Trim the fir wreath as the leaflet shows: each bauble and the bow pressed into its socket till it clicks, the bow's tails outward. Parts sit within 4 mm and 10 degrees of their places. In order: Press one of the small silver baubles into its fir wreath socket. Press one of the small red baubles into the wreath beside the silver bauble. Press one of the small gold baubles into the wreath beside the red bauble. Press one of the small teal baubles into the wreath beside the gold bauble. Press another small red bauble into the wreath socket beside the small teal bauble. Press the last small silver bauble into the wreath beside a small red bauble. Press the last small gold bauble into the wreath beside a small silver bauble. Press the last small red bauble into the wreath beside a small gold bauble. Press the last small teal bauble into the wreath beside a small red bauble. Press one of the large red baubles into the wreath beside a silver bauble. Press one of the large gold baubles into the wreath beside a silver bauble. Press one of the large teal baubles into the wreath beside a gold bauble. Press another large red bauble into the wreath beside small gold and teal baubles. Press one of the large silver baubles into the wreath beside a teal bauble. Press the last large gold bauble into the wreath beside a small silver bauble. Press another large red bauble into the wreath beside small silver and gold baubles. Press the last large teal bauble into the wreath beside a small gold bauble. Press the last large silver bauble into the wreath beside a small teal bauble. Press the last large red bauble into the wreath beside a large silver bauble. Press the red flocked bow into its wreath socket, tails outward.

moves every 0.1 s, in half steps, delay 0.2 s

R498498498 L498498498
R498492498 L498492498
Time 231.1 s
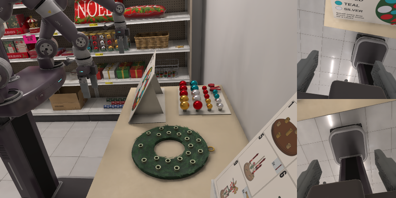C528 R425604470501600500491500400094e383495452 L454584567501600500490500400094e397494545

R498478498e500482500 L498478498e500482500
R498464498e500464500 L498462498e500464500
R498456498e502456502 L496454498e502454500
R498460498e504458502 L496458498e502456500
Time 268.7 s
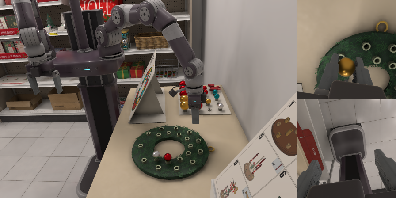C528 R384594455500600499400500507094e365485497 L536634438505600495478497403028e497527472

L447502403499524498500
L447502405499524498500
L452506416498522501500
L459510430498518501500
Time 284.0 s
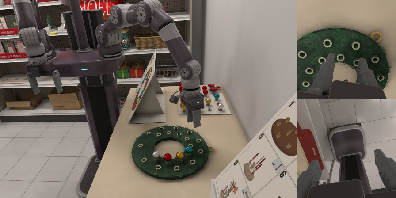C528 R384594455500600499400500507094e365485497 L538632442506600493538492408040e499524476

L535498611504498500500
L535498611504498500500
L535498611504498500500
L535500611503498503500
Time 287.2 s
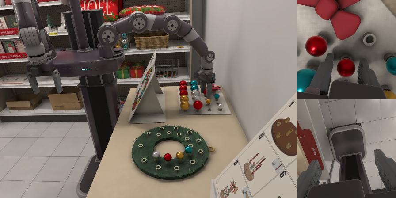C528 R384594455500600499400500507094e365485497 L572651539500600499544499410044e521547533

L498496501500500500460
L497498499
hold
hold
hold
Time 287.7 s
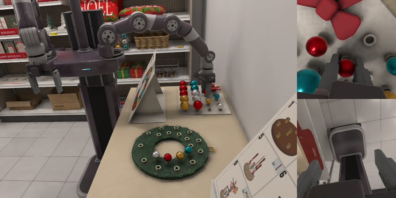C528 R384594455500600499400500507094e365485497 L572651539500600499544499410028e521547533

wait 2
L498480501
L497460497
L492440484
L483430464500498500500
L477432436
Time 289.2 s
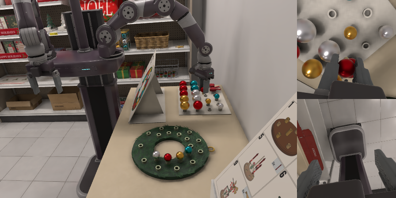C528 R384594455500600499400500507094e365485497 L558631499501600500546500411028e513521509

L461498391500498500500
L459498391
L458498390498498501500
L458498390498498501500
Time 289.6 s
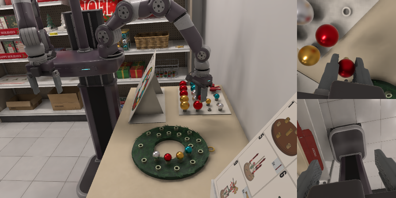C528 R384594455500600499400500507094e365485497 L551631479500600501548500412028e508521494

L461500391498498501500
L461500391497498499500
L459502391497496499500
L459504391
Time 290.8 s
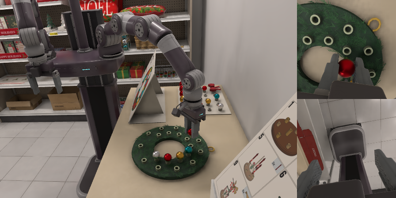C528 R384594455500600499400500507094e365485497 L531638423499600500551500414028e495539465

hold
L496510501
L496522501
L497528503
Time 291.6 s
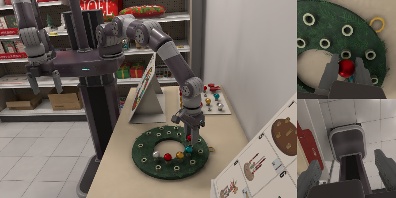C528 R384594455500600499400500507094e365485497 L531644423500600500551500414028e495545464

L499514503
L499512503
L498512501
L498506501
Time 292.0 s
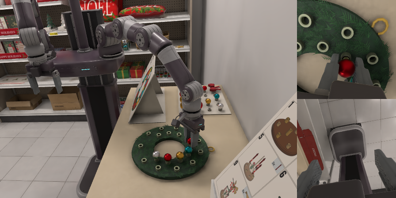C528 R384594455500600499400500507094e365485497 L531648423500600500551500414028e495548464

hold
hold
hold
L496500501500500500514
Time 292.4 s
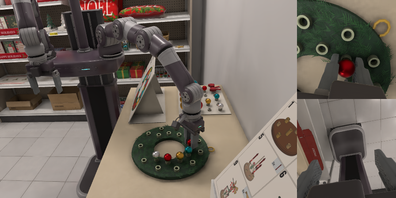C528 R384594455500600499400500507094e365485497 L531649422500600500551500414028e495549464

L496500501500500500512
hold
L499494503
hold
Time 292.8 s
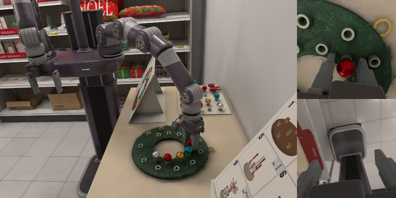C528 R384594455500600499400500507094e365485497 L531649422500600500551500414040e495549464

L499496503
hold
hold
hold
L499480503
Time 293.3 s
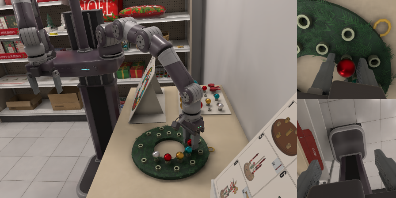C528 R384594455500600499400500507094e365485497 L531649422500600500551500414040e495549464

L501462508
L513446523497506499500
L526444544498512501500
L544450567500518500500
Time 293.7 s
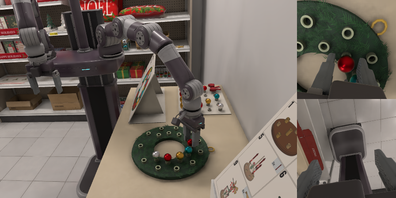C528 R384594455500600499400500507094e365485497 L532643424500600499550499413040e496542465

L555462584499522498504
L559474590499524498500
L561482594499524498500
L561490594501524497500
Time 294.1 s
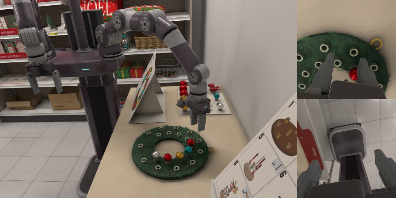C528 R384594455500600499400500507094e365485497 L543635440501600498537497407044e502533475

L562492596501526497500
L562496596501526497500
L562498596500526496500
L561500594502524495500
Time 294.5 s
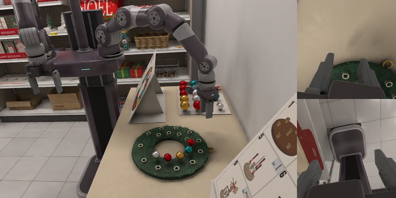C528 R384594455500600499400500507094e365485497 L558634461503600497517497401044e509531487

L563500593502524495500
L563502593502524495500
L563502593503524497500
L556506587503524497500
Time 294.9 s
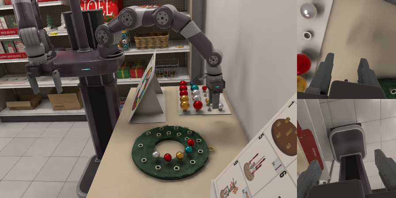C528 R384594455500600499400500507094e365485497 L571634481505600498499498400044e515534498

L550508577501520497500
L535512557501514497500
L523512536501510497500
L509506518
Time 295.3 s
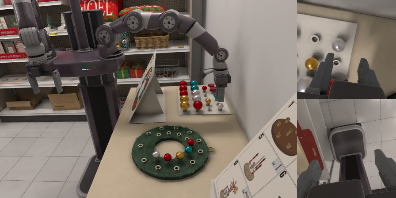C528 R384594455500600499400500507094e365485497 L581637495506600498486499401044e520541507

hold
L498498501
hold
L497502499
L499516496
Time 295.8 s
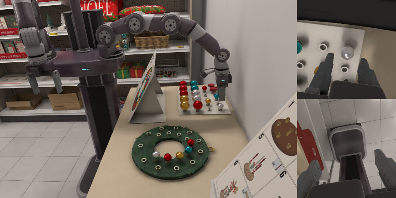C528 R384594455500600499400500507094e365485497 L582637496506600498484499401044e520543509

L499534496
L499550496
L499554498
L498544501
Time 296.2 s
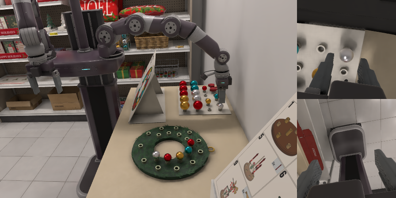C528 R384594455500600499400500507094e365485497 L582642496506600498484499401044e521549508

L498528501
hold
L496502501
hold
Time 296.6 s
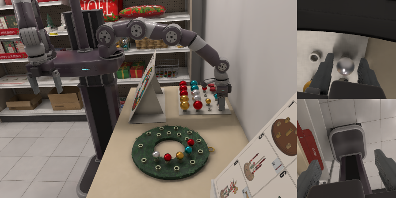C528 R384594455500600499400500507094e365485497 L582651495506600498484499401044e521556508

L498498501499500498460
L498496501499500498460
L498496501500500500460
hold
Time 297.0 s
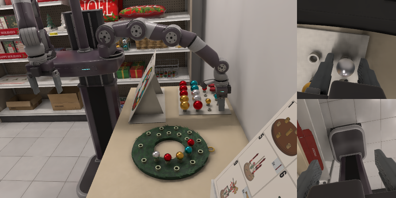C528 R384594455500600499400500507094e365485497 L582651495507600498484499401029e521555508

hold
hold
L498482501
L496464500
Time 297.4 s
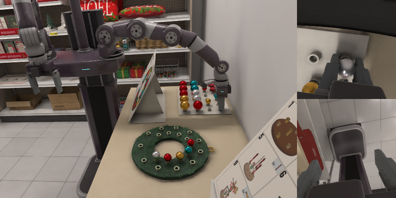C528 R384594455500600499400500507094e365485497 L582651495507600498484499401028e521556508

L487448490500504500500
L475438475500508500500
L456442453501514502500
L440452436501518502500
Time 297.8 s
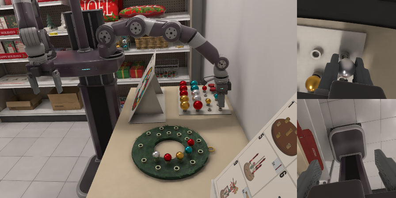C528 R384594455500600499400500507094e365485497 L580642493507600498482499402028e520545507

L431466424501522502500
L428476421500524500500
L427486419500524500500
L427490419499524503500
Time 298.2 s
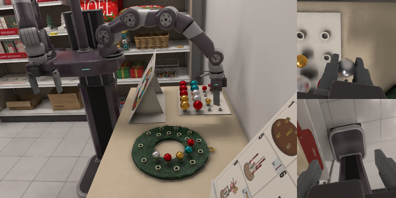C528 R384594455500600499400500507094e365485497 L569635480507600498469500405028e514531498

L427494419499524503500
L426496417498524501500
L425500418500524500500
L427500419501524502500
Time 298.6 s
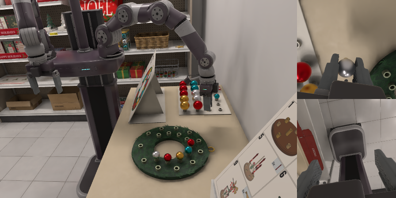C528 R384594455500600499400500507094e365485497 L554634463507600496454500411028e506526487

L427502419499524503500
L430502420498524501500
L436506431498522501500
L447508441498518501500
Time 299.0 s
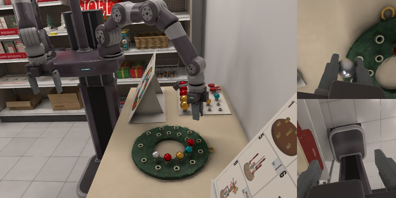C528 R384594455500600499400500507094e365485497 L539634445506600496439500421028e498526477

L463514461498512501500
L479516478
L491512493
L497502499
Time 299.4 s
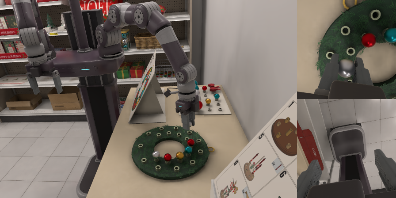C528 R384594455500600499400500507094e365485497 L529637435505600495431500428028e494529471

hold
L499496503500502500500
hold
L499498503
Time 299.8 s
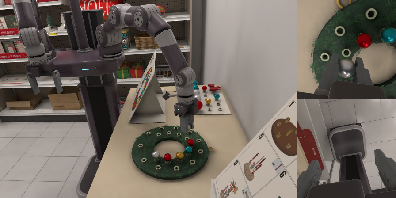C528 R384594455500600499400500507094e365485497 L529638434505600494430499428028e494529471

L497500503
L498510501
L497522499
L498528501
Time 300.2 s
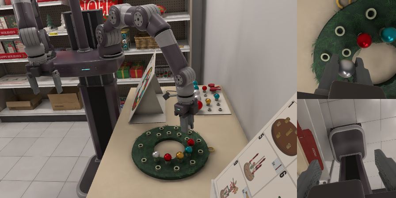C528 R384594455500600499400500507094e365485497 L529638434505600494430499429028e494530470

L498526501
L498520501
L498516501
L499514503
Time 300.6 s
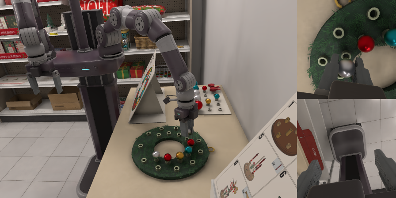C528 R384594455500600499400500507094e365485497 L529645433504600495430499429028e495535469

L499514503
Re502502499 L499514503e506510493
L498510501
hold
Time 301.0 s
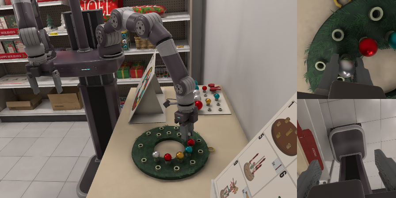C528 R384594455500600499400500507094e365485497 L529648433505600495430499429028e496537469

hold
L499498503
hold
hold
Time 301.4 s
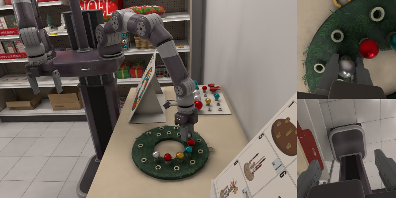C528 R384594455500600499400500507094e365485497 L529649433505600494430499429028e496538468

hold
L498498501500500500514
L498498501500500500512
L499500503
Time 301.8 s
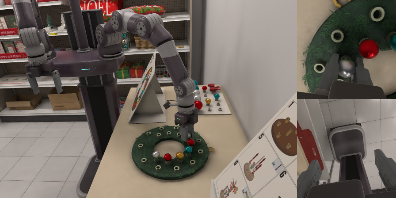C528 R384594455500600499400500507094e365485497 L529649433504600494430499429042e496538468

hold
hold
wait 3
L499480503
L500462506
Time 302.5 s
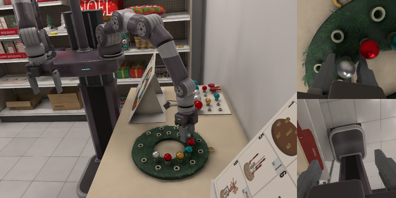C528 R384594455500600499400500507094e365485497 L529649433504600494430499429040e496538468

L509444522502500499500
L517438543
L531442567
L543454586503498501504
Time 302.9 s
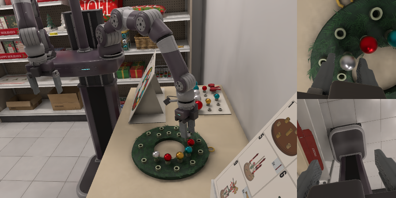C528 R384594455500600499400500507094e365485497 L531641436505600495430500429040e497529472

L547468597
L549480601505500502500
L549488601
L550490600
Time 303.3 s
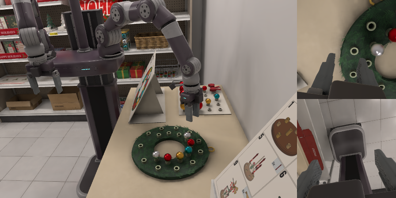C528 R384594455500600499400500507094e365485497 L540633454504600496430500428040e502522483

L551494602503500501500
L549498603503500503500
L549500603
L551502602503500501500
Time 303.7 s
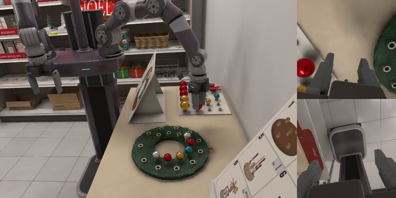C528 R384594455500600499400500507094e365485497 L550632474503600497430500428044e509521496

L551504602503500501500
L550508600503500501500
L546512594503500501500
L539516581
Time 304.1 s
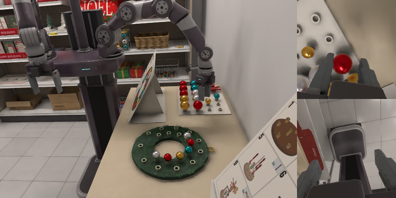C528 R384594455500600499400500507094e365485497 L561633495501600498430500428044e515525509

L527520558
L516522535502500499500
L507514517
hold
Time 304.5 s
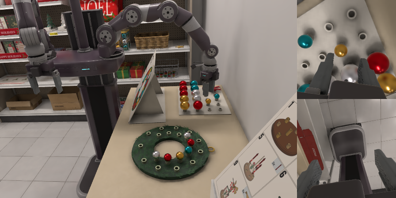C528 R384594455500600499400500507094e365485497 L569637510500600499430500429044e519532516

hold
hold
L497516499
L499534496
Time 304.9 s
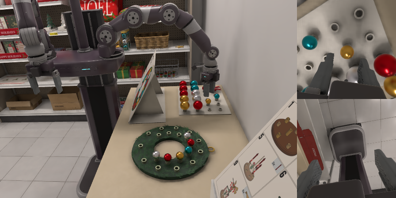C528 R384594455500600499400500507094e365485497 L569638511500600500430500429044e519533516

L499550496
L499552498
L498544501
L498526501
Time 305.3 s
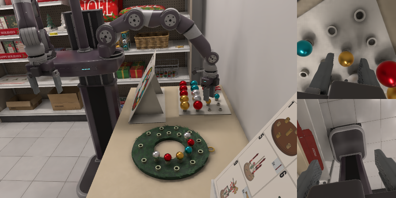C528 R384594455500600499400500507094e365485497 L569647510500600500430500429044e520541516

L496510501
hold
L498498501
L498498501500500500460
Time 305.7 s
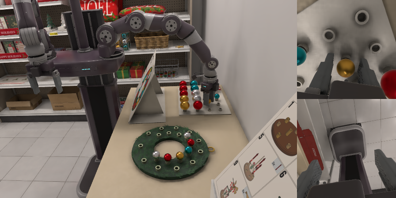C528 R384594455500600499400500507094e365485497 L569651510500600500430500429044e521544516

L498498501500500500460
L498498501500500500462
hold
hold
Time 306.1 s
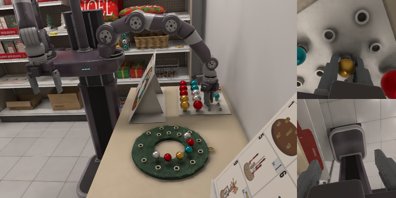C528 R384594455500600499400500507094e365485497 L569651510500600500430500429028e521544516

hold
L498480501
L497462499
L489442487
L478432472
L463432450
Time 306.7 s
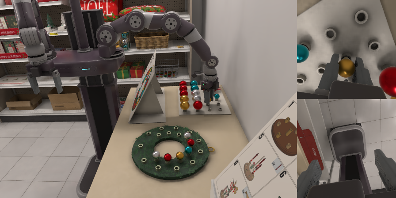C528 R384594455500600499400500507094e365485497 L569647510500600500430500429028e520538515

L449444430
L439460417
L435474412
L434484410
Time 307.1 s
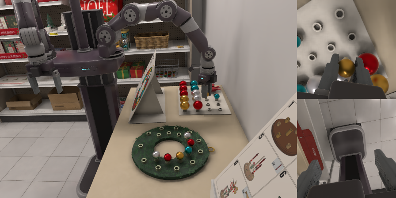C528 R384594455500600499400500507094e365485497 L559633496501600500430501428028e514524507

L432490409
L432494409
L432496409
L434498408
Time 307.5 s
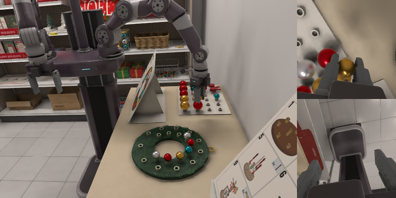C528 R384594455500600499400500507094e365485497 L546631477501600500430501428028e507519495

L434502410
L434506410
L434508410
L440514418
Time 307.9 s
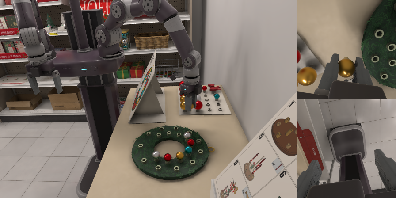C528 R384594455500600499400500507094e365485497 L533632458500600500430500428028e499519483

L449518430
L467524455
L482526477
L493516492
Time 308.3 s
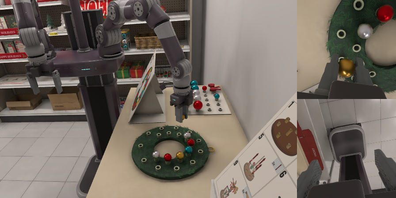C528 R384594455500600499400500507094e365485497 L523635444500600500430500429028e493523473

L496504500
hold
hold
L498510501
